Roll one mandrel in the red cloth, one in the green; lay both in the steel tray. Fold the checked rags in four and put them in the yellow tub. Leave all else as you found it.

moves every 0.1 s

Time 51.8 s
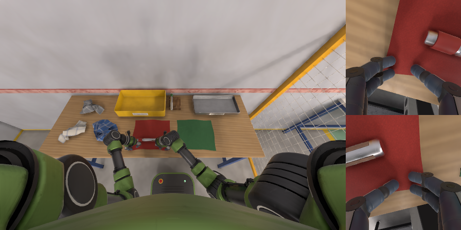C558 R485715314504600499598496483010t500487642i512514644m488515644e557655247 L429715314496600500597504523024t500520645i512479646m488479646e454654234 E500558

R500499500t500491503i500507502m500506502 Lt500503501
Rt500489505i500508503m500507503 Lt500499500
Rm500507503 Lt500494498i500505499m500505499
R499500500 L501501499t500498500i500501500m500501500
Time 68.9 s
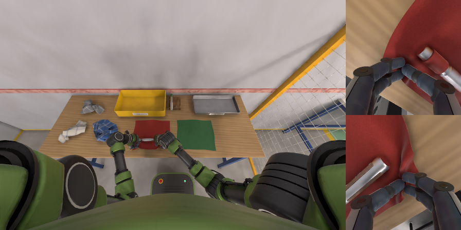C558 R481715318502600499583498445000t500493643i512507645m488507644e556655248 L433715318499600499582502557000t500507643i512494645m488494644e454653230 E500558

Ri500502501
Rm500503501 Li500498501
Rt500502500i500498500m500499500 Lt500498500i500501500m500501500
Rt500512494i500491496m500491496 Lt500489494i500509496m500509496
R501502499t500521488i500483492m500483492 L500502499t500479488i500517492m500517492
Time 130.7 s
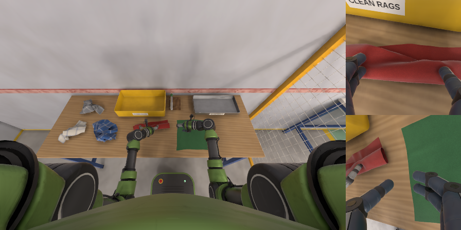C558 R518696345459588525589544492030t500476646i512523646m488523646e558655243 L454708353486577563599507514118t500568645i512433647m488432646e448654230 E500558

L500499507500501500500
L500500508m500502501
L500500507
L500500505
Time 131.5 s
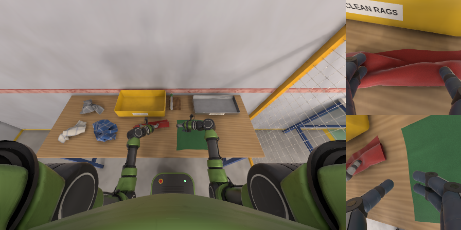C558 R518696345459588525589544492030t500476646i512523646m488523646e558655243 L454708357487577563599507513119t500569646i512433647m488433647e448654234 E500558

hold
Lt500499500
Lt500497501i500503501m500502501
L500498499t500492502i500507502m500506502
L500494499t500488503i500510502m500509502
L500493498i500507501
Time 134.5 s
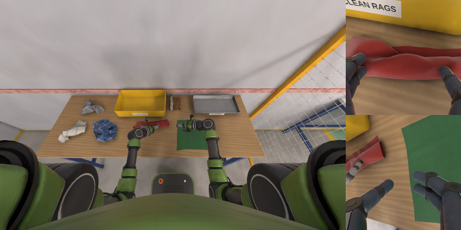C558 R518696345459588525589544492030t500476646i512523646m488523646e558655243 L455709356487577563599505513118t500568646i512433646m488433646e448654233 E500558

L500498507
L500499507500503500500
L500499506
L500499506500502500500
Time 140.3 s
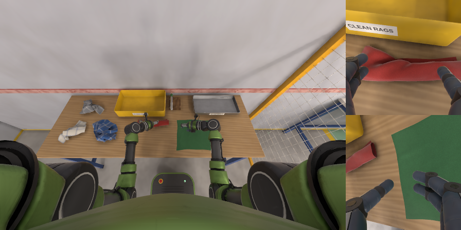C558 R526694344462588528590542490030t500476646i512523646m488523646e557655241 L455698360491577563600505508112t500565646i512436647m488435647e448655237 E500558

R530494495501503496500 L513474508497502498500t500486502i500511502m500512502
R530494495501503496500 L518477511497502497500t500497500i500503500m500504500
R530495495501502496500 L521478513497502497500i500501500m500501500
R530496494502502496500 L523482514497502497500t500491500i500508500m500508500
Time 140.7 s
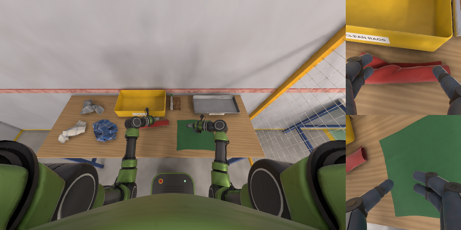C558 R538692343468590530592537488030t500476646i512523646m488523646e556655239 L461689363495580560600502505099t500559647i512443647m488443647e447655243 E500558

R529496493502503496500 L524485515498502497500t500499499i500502499m500503499
R529497493501503496500 L523490516497502497500t500499499i500502499
R529497492501503496500 L523493516497501497500t500500498i500502499m500502499
R529498493501503496500 L522496518497501498500
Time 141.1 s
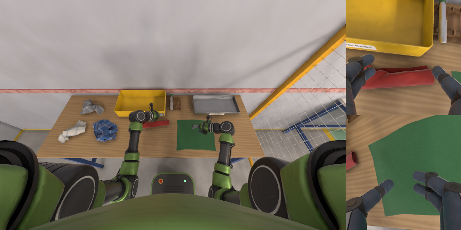C558 R548691341473590533593534485030t500476646i512523646m488523646e555654237 L469685369499582557600499504092t500555646i512447647m488447647e447655252 E500558

R528499492501502495500t500499500i500501500m500501500 L523498519497501499500t500496500i500505500m500505500
R528499492501502495500 L523499521497501500500i500501500m500501500
R528499491500502494500i500502500m500502500 L524499523496501500500t500490500i500507500m500507500
R528499490500502494500t500499500i500501500m500501500 L525499525496501500500t500497500i500503500m500504500
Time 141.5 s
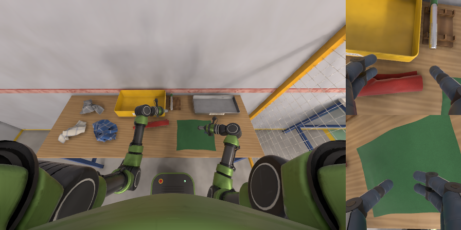C558 R558691338479591535594529483032t500475646i512524646m488524646e554654237 L477685376500584554600499503083t500550646i512451647m488451647e449654261 E500558

R528500490500502494500t500499500i500501500m500501500 L525498526496501500500t500495500i500505500m500505500
R528500489500501494500i500501500m500501500 L525498527497501501500t500499500i500501500m500501500
R527500488501501494500t500498500 L524499528497501501500t500490500i500507500m500507500
R527500487501501494500t500499500i500501500m500501500 L523499529497501500500t500497500i500503500m500503500
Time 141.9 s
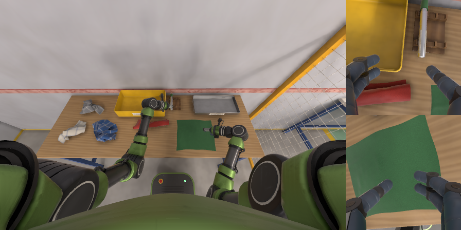C558 R568691335485592536596522482034t500474646i512525646m488525647e552654236 L486685386500587550600500501072t500545646i512455647m488456647e452650274 E500558

R527501486500502495500t500498500i500502500m500502500 L522499529496501500500t500495500i500505500m500505500
R527501485500502495500t500499500 L520498529t500496500i500505500m500505500
R527501485500502494500t500499500 L518498529497501500500t500495500i500505500
R526501484500502494500 L515499528496500500500t500495500i500505500m500505500
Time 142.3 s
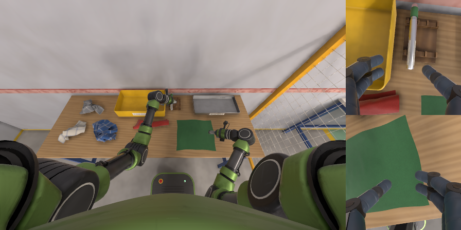C558 R578692330492593536597516480038t500472646i512527647m488527647e550654236 L493685396500589546600500501060t500538646i512461647m488462647e456645287 E500558

R526501484500502494500t500499500i500501500m500501500 L513501528495500500500t500495500i500505500m500505500
R526502483500502494500 L511509527495500500500t500495500i500505500m500505500
R526502483501501494500t500498500i500502500m500502500 L509517527494500500500t500495500i500505500m500505500
R524502483501501495500m500501500 L507524525494501500500i500505500m500505500
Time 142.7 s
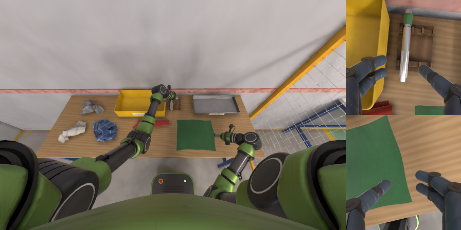C558 R587692325499593537597510478040t500471646i512528647m488528647e548654236 L497688406500592540600500501049t500533646i512466647m488467647e460637299 E500558

R522502485500501495500i500501500 L506526523495500500500t500494499i500504500
R517502487500501496500 L504524518496500500500t500498500i500503500m500503500
R513502490500501497500 L502519513497500500500t500494499i500505499m500505499
R507501493 L500510507t500501500i500501500m500501500
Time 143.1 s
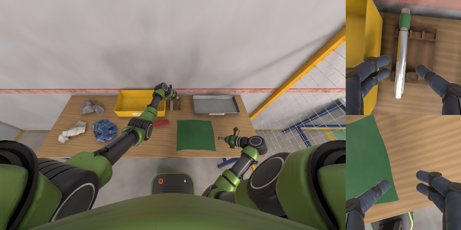C558 R594693320504593538597506477041t500470646i512529647m488528647e547654236 L499697413499594535600500500041t500528645i512471647m488471646e462626311 E500558

L499504502
hold
hold
hold
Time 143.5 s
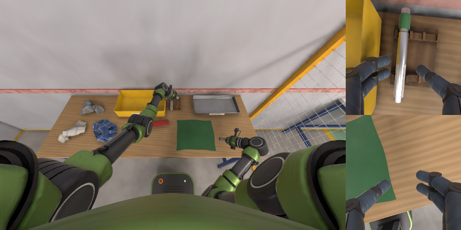C558 R595694320504593538597505477041t500470646i512529647m488528647e547654236 L499698414500594534600500500041t500530645i512471647m488471647e463624313 E500558

hold
hold
hold
R499499499
L499498498
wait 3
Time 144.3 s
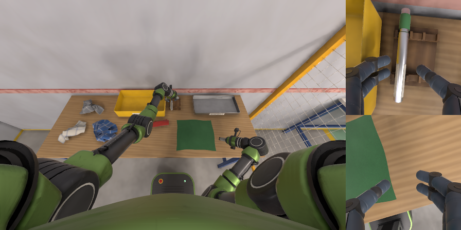C558 R595694320504593537597505477041t500470646i512529647m488528647e547654236 L499698414500594534600500500041t500530645i512471647m488471647e463624313 E500558

hold
R499499499
Re501507501 Le499507499
R499498499e502513502 L499498499e499515498
Re503519503 Le499522497
Re504521503 Le499524497
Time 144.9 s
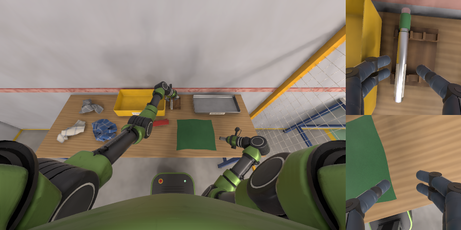C558 R595690320504593537597505477041t500470646i512529647m488528647e547654236 L499694414500594534600500500041t500530645i512471647m488471647e462625312 E500558

Re505523504 Le499525498
Re505523504 Le499524498
R500499500e505522505 L500499499e500522499
R500500499e505519504 Le500519500
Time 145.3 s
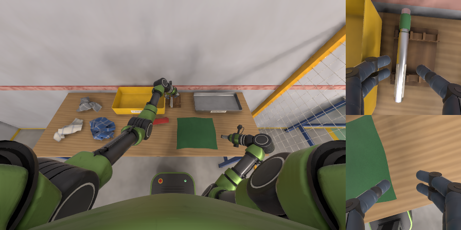C558 R595682320504593537597505477041t500470646i512529647m488528647e548654238 L499686414500594534600500500041t500530645i512471647m488471647e462627311 E500558

Re504515504 L500500498e500514500
Le500509501
hold
L499499499
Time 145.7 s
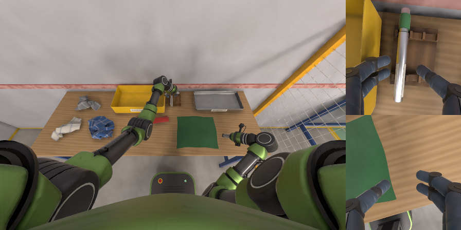C558 R595678320504593537597505477041t500470646i512529647m488528647e549654238 L499683414500594534600500500041t500530645i512471647m488471647e462627311 E500558

R499500499
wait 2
L500501500500500501500
L501503500500500503500i500501500m500501500
L501505501501500506500t500497499i500503499m500503499
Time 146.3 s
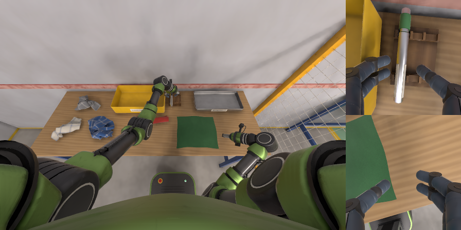C558 R595679320504593537597505477041t500470646i512529647m488528647e549654238 L499683415498594534600502500041t500530645i512471647m488471647e463626311 E500558

L502507501501500508500t500499500i500502500m500502500
L502509502501500510500t500496500i500503500m500503500
L502510503501500511500t500499501i500501501m500500501
L501511503501500510500t500497500i500503500m500503500
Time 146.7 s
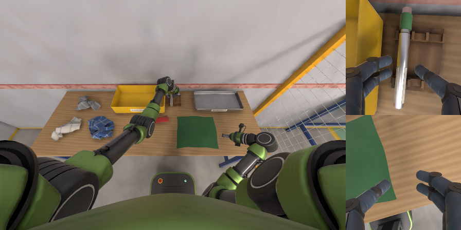C558 R595679320504593537597505477041t500470646i512529647m488528647e549654238 L500686416488593535599513500036t500527645i512474647m488474647e466624313 E500558

L501511503501500509500t500501500i500499500m500499500
L499512503t500501500i500499500
L498512503i500499500m500499500
L497511502
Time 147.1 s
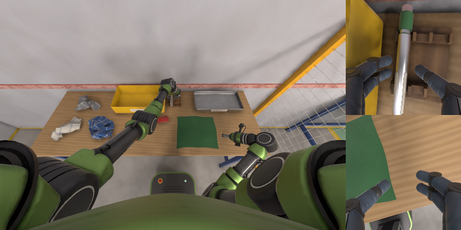C558 R595679320504593537597505477041t500470646i512529647m488528647e549654238 L500691417481591536598521500037t500527645i512474647m488473647e468619316 E500558

L496510501
L496508501
L497506501
L498504500
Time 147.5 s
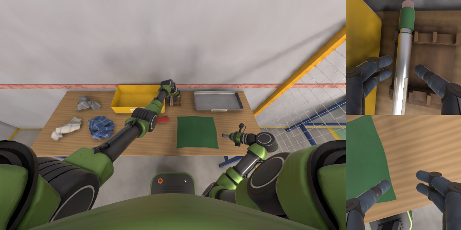C558 R595679320504593537597505477041t500470646i512529647m488528647e549654238 L499694418481591536598521500037t500527645i512474647m488474647e469617318 E500558

hold
hold
Lt500496500i500504500m500504500
Li500505500m500505500
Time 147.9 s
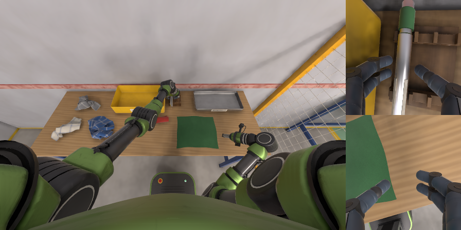C558 R595679320504593537597505477041t500470646i512529647m488528647e549654238 L499695418481591536598520500033t500526645i512475647m488475647e469616318 E500558

Lt500495500i500505500m500505500
Lt500496500i500505500m500505500
Lt500496500i500505500m500505500
Lt500496500i500505500m500505500
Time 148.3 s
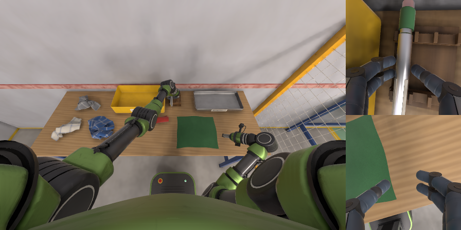C558 R595679320504593537597505477041t500470646i512529647m488528647e549654238 L499695418481591536598520500023t500521645i512480647m488481647e469616318 E500558

Lt500496500i500500499m500505500
Lt500499500i500502499m500501500
Lt500489495i500511496m500509496
Lt500478489i500520492m500518492
Lt500471484i500526489m500524489
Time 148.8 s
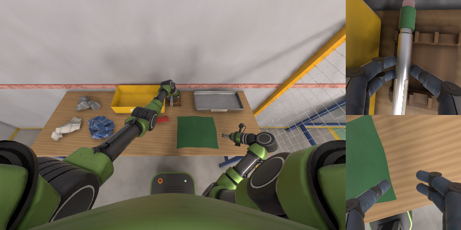C558 R595679320504593537597505477041t500470646i512529647m488528647e549654238 L499695418481591536598520500018t500517644i512481646m488483646e469616318 E500558

hold
Lt500474487
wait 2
L499497499
hold
L499494498
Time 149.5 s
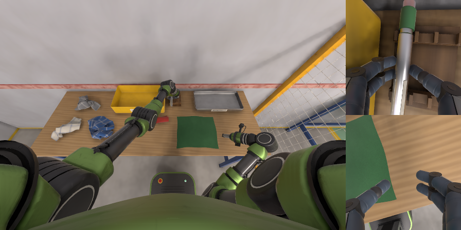C558 R595679319504593537597505477041t500470646i512529647m488528647e549654238 L499695418481591536598520500018t500516643i512481646m488483646e469616318 E500558

L500492498
L501488497
L502484497
L502481496
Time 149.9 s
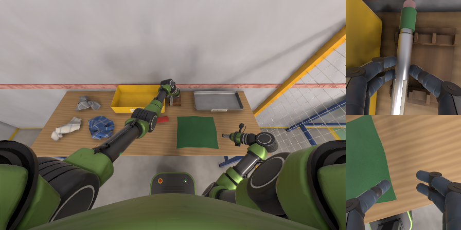C558 R595679319504593537597505477041t500470646i512529647m488528647e549654238 L499692418481591536598520500018t500516643i512481646m488483646e468618317 E500558

L502479495
L503478496
L503480496
L502484496
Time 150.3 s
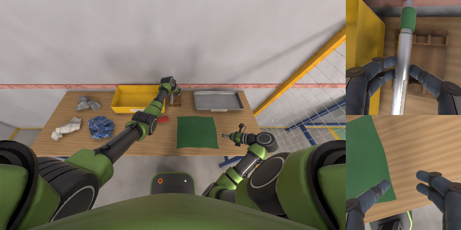C558 R595679319504593537597505477041t500470646i512529647m488528647e549654238 L500686417481591536598520500018t500516643i512481646m488483646e468621315 E500558

L501488497
hold
hold
hold
L500496499
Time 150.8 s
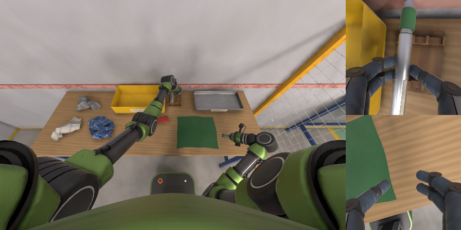C558 R595679319504593537597505477041t500470646i512529647m488528647e549654238 L501684417481591536598520500018t500516643i512481646m488483646e468621314 E500558

R499494499e501495500 L499492498t500475488m500524489e500494501
R499486499e501487500 L499484498e500485501
R499476499e501479501 L499475498e500478501
R499470498e502475501 L499468498e500473501
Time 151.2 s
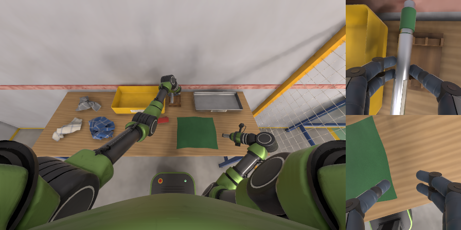C558 R595678319504593537597505477041t500470646i512529647m488528647e549654238 L501683416481591536598520500018t500517644i512481646m488483646e468621314 E500558

R499468498e502474502 L499466498e500472501
R500471499e502474501 L500469498e501472501
R500478499e500474500 L500476499e501471502
R500487499e500482499 Le501479503
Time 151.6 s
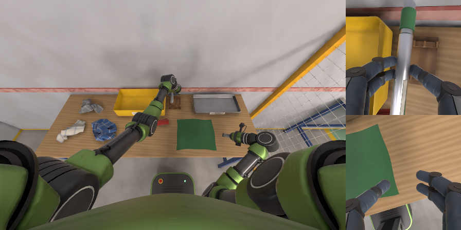C558 R595677320504593537597505477041t500470646i512529647m488528647e550654238 L501682417481591536598520500018t500517644i512481646m488483646e468621314 E500558

hold
L499497498
hold
hold
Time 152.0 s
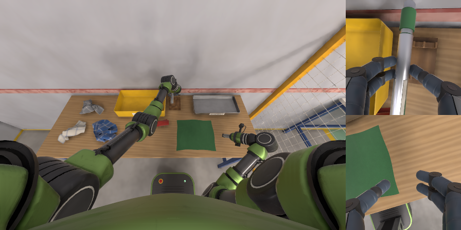C558 R595679319504593537597505477041t500470646i512529647m488528647e549654238 L501684417481591536598520500018t500517644i512481646m488483646e468621314 E500558

hold
L500497490501502499500
L501497481501504499500
L502498469501506498500
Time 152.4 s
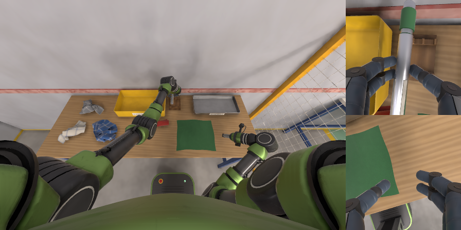C558 R595679319504593537597505477041t500470646i512529647m488528647e549654238 L501683413483591537598520498018t500517644i512481646m488483646e468624311 E500558

L503498460502508497500
L504499452502510496500
L505499448502511496500
L506499448502512496500
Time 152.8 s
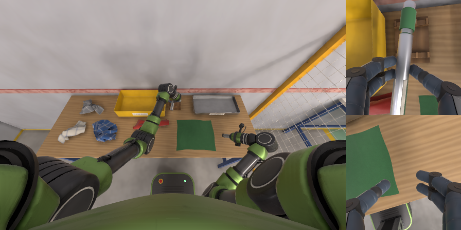C558 R595678320504593537597505477041t500470646i512529647m488528647e549654238 L503684400490591540598516488018t500517644i512481646m488483646e464637297 E500558

L506500450502512496500
L507501453501512496500
L508501456501513496500
R499499499 L509501460501514497500
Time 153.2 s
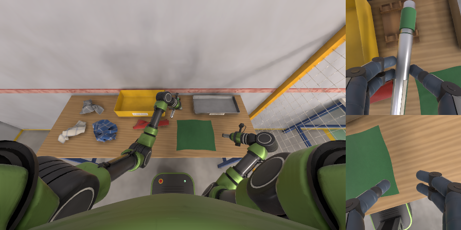C558 R595678320504593537597505477041t500470646i512529647m488528647e549654239 L506684384500590543596512474018t500517644i512481646m488483646e460646284 E500558

L510501464501515499500
L510502467501516500500
L511502469501517500500
L512503471501517501500
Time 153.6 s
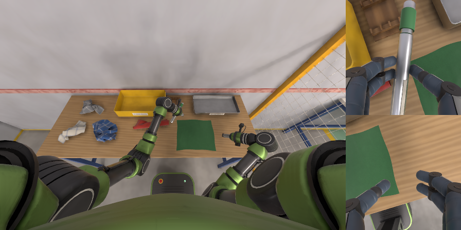C558 R595678320504593537597505477041t500470646i512529647m488528647e549654239 L510686371510590543588512455018t500517644i512481646m488483646e458649276 E500558

L513502472501517501500
L514503473501517501500
L514504475501517501500
L515505476501517501500t500476489i500526489m500525488
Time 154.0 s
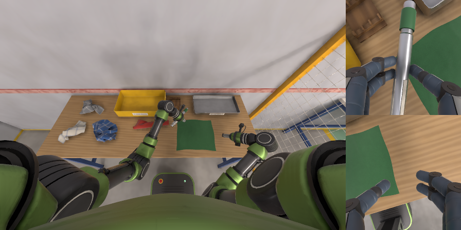C558 R595678320504593537597505477041t500470646i512529647m488528647e549654239 L516687362518589541577514438018t500517644i512481646m488483646e458650272 E500558

L515505477501517501500
L516505477501517501500
L516505476501518501500
L517506477500518501500
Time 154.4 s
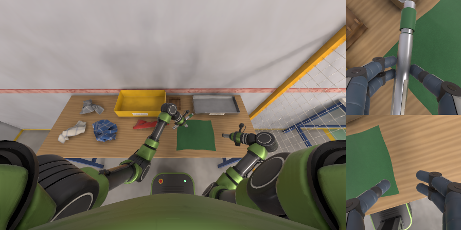C558 R595678320504593537597505477041t500470646i512529647m488528647e549654239 L522690354525589538562516423018t500517644i512482646m488483646e459651270 E500558

L517507477500517501500
L518507477501517501500
L517508476501517501500
L518509475501517501500
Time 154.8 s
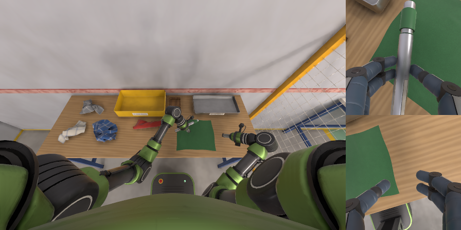C558 R595678320504593537597505477041t500470646i512529647m488528647e549654239 L528693347531589533545517412018t500517644i512482646m488483646e460651269 E500558

L518510474500517501500
L520512473500517502500
L520515473499517503500
L522519473499517503500
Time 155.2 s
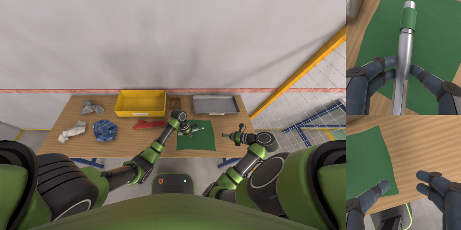C558 R595678320504593537597505477041t500470646i512529647m488528647e549654239 L536699338535590526525518405018t500517644i512482646m488483646e462651269 E500558

L522521474499517503500
L522521475499516502500
L520520477499514502500
L516517481499511502500
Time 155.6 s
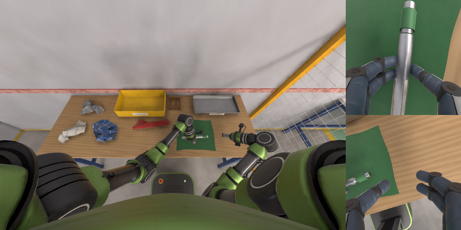C558 R595678320504593537597505477041t500470646i512529647m488528647e549654239 L543707329536592518507517402018t500517644i512482646m488483646e466650270 E500558

L511512486500509502500
L506506491
hold
hold
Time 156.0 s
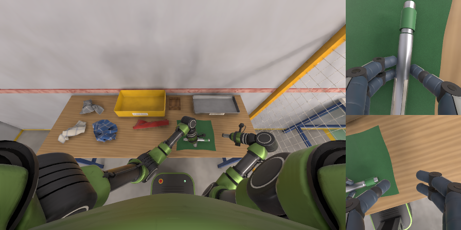C558 R595678320504593537597505477041t500470646i512529647m488528647e549654239 L546710327536592516501517401018t500517644i512482646m488483646e469649270 E500558

hold
L499499499
L499501499
L499503500
L499505500500499499500
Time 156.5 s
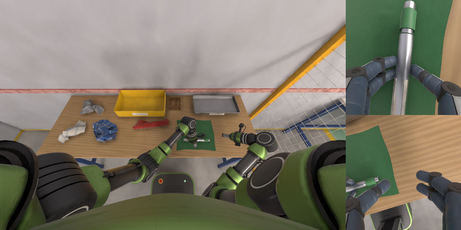C558 R595678320504593537597505477041t500470646i512529647m488528647e549654239 L546711327535592516501517401018t500517644i512482646m488483646e469649270 E500558

L499505500
L499505499
L499504499500499500500
L500503499
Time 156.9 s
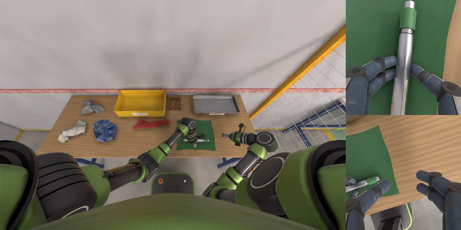C558 R595678320504593537597505477041t500470646i512529647m488528647e549654239 L546713327536592516502517401018t500517644i512482646m488483646e469649271 E500558

L500501499
hold
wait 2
L499499499t500487495i500513495m500513495
Lt500501500i500501500m500501500
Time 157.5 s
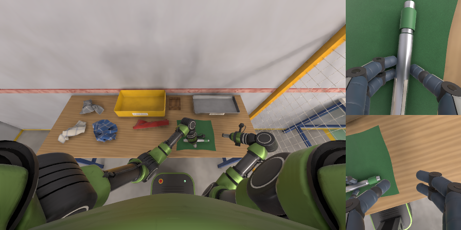C558 R595678320504593537597505477041t500470646i512529647m488528647e549654239 L546714327536592517502517401019t500518644i512481646m488483646e469649271 E500558

Lt500501500i500499500m500499500
Lt500502500i500498500m500498500
hold
hold
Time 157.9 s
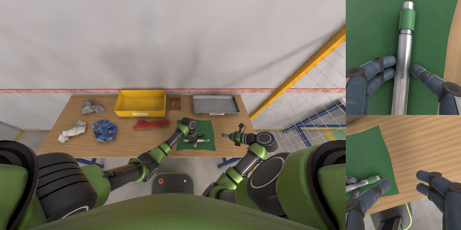C558 R595679320504593537597505477041t500470646i512529647m488528647e549654239 L546714327536592517502517401024t500520644i512479647m488480647e469649271 E500558

hold
Lm500501499
Lt500505500i500495500m500494499
Lt500508501m500493499
